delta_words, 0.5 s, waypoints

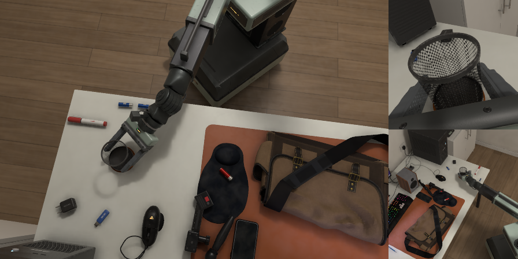R -255 912 163, -68 41 -61, -66 0 75, 79. Camera 1706, 0 96 27, 100 0 0

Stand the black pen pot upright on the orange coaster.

R down 2 away 1 tipaway 0 open 31
